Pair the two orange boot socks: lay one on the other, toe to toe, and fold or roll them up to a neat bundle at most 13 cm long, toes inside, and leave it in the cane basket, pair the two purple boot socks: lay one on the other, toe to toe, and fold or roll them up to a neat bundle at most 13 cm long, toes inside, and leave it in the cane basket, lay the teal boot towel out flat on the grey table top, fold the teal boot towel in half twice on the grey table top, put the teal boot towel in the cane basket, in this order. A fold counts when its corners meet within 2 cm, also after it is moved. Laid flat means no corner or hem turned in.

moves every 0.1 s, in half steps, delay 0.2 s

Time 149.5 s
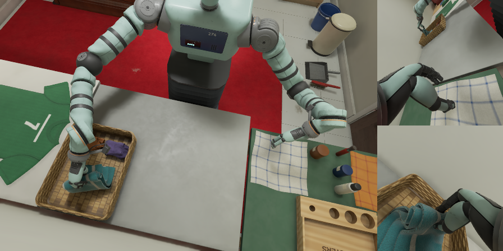C565 R417692285495599486468485406005t502524603i518539604m508544607e415654386 L605688324500600500595500532050t512492605i518430605m504429605e636686387

R504450536511508495500
R504450536509508496500
R504450536507508496500
R503448536507508496500
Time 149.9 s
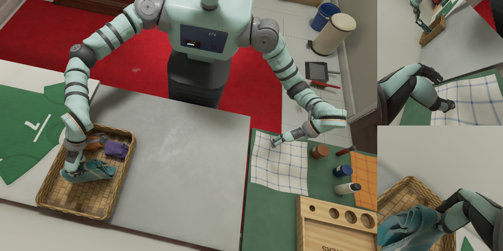C565 R418680294497600494460494408004t502524603i518538604m508544607e411649389 L605688324500600500595500532050t512492605i518430605m504429605e636686387

R504450536507508496500
R503460530507506496500
R501470522506504499500
R501484512
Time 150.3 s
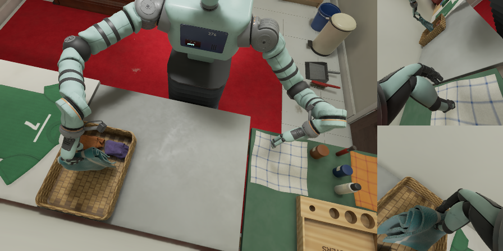C565 R419671300500600498456498410004t501524603i518538604m508544607e408643392 L605688324500600500595500532050t512492605i518430605m504429605e636686387

hold
Rt513527491
hold
hold
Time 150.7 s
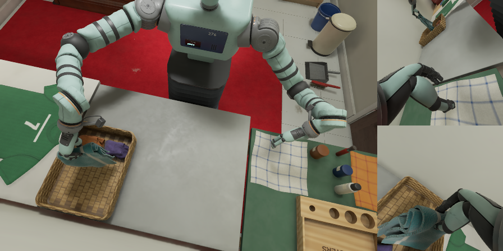C565 R419669301500600499455499411004t501524603i518538604m508544607e407642392 L605688324500600500595500532050t512492605i518430605m504429605e636686387

hold
hold
hold
hold
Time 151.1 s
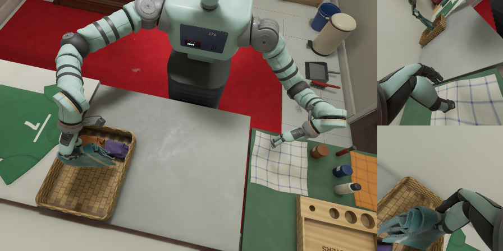C565 R419669301500600499455499411004t501524603i518538604m508544607e407642392 L605688324500600500595500532050t512492605i518430605m504429605e636686387

hold
hold
hold
hold
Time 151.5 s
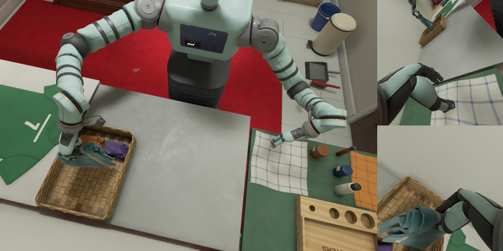C565 R419669301500600499455499411004t501524603i518538604m508544607e407642392 L605688324500600500595500532050t512492605i518430605m504429605e636686387

hold
hold
hold
R499512504494502499500
R498524507486502501500
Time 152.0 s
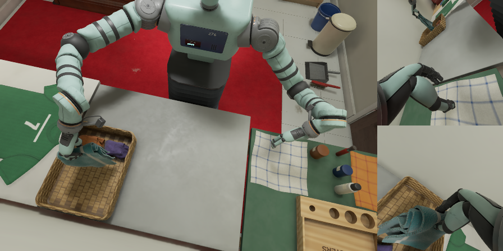C565 R419669301500600499455499411004t501524603i518538604m508544607e407642392 L605688324500600500595500532050t512492605i518430605m504429605e636686387

R498534507481502505500
R498540507478502503500
R500542500482504502500
R504540491486506501500
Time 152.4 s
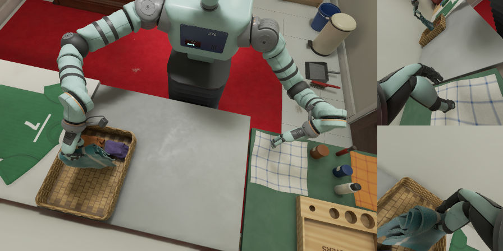C565 R418674302497599488454488412004t501525603i518538604m508544607e404647398 L605688324500600500595500532050t512492605i518430605m504429605e636686387

R507538486488508501500m496486493
R505538485489508498500
R505536485491508498500
R505536485492510500500
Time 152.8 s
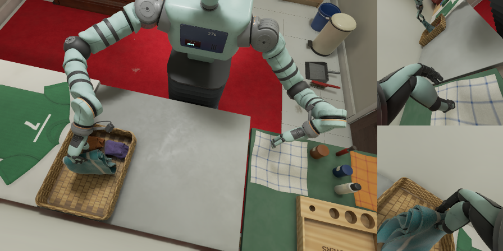C565 R419683299496597478450479416004t501525603i518538604m507545608e405653398 L605688324500600500595500532050t512492605i518430605m504429605e636686387

R504534483492512500500
R504532481491512498500
R502530481493514498500
R500528482493514498500e520512481
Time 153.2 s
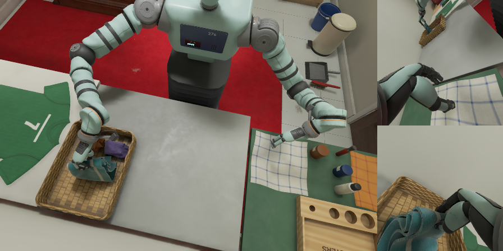C565 R420691294495596472443474422003t500526603i518538604m507545608e409658394 L605688324500600500595500532050t512492605i518430605m504429605e636686387

R500522484493512498500
R501516487496508499500
R501510496498504499500
hold
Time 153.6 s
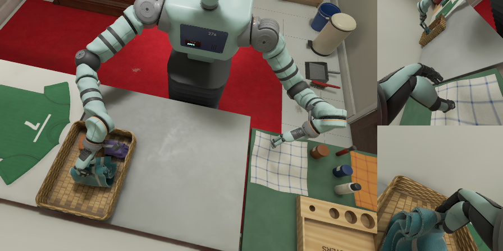C565 R420696290494595469436473429003t500526602i518538604m507545608e413661391 L605688324500600500595500532050t512492605i518430605m504429605e636686387

R500500502498500500500
hold
hold
R503492503501500504500
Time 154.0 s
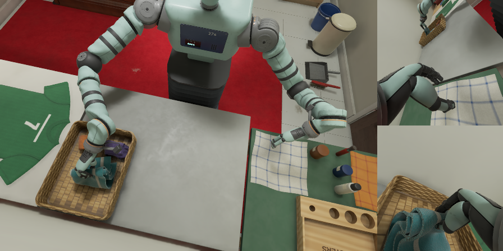C565 R420696289494595468435472429003t500526602i518538604m507545608e413661391 L605688324500600500595500532050t512492605i518430605m504429605e636686387

R507482504502502508500
R510474506502502510500
R512468507505500511500
R516468506505500513500
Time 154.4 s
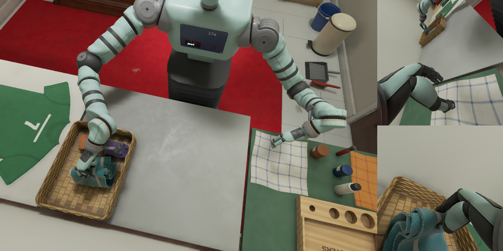C565 R421693290489595470436470429003t500526602i518538604m507545608e413660390 L605688324500600500595500532050t512492605i518430605m504429605e636686387

R518472506503502514500
R522476505503502512500
R522480505503502512500
R519484504502500510500
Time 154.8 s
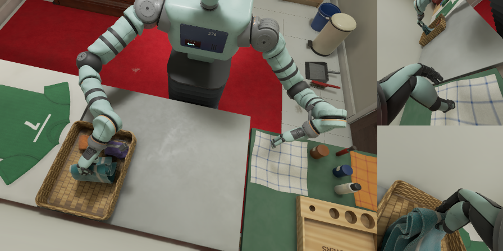C565 R425686291480594473439466428003t500526602i518538604m507545608e415658387 L605688324500600500595500532050t512492605i518430605m504429605e636686387

R515488503501500506500
R507494502
hold
hold
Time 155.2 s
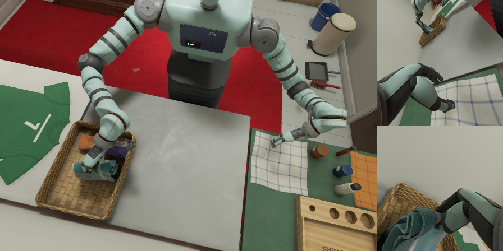C565 R428683291475593474440464428003t500526602i518538604m507545608e417658385 L605688324500600500595500532050t512492605i518430605m504429605e636686387

hold
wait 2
R497506497498502499500
R495512489
R495518481497504497500
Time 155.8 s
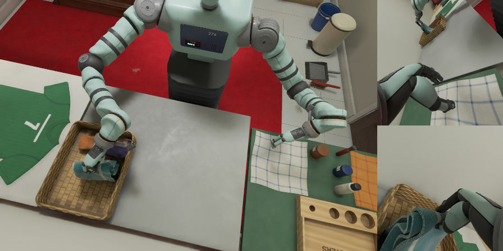C565 R428684290476593473440464429003t500526602i518538604m507545608e417658385 L605688324500600500595500532050t512492605i518430605m504429605e636686387

R494522475494506493500
R492526477494506493500
R491528481494504493500
R492528483494506493500
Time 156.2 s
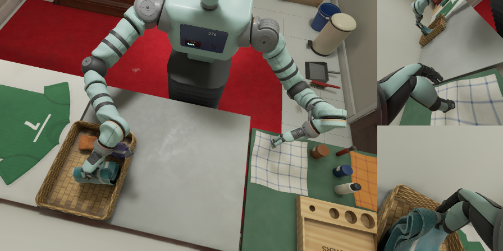C565 R427689285479594472436465432003t499526602i518538604m507545608e421660383 L605688324500600500595500532050t512492605i518430605m504429605e636686387

R492528485494506493500
R493522489494504493500m498485492e509500494
R496518493e505498495
R498508499498502499500
